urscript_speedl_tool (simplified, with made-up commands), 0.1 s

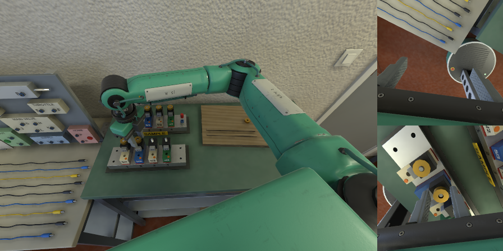R -188 438 315, 0 100 0, 34 0 94, 34. L -532 266 77, 0 100 0, 94 0 34, 110. Base. Head -20 49. Camera 556, 0 75 66, 100 0 0

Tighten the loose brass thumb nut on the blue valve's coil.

right: speedl(in_tool([0.004, 0.001, -0.003, 0.01, 0.00, -0.07]), a=5)
right: rq_move(254)
left: speedl(in_tool([0.000, 0.000, 0.000, 0.00, 0.00, 0.00]), a=5)
left: rq_move(0)
set_base([0.000, 0.000, 0.00])
set_head([0.00, 0.00])
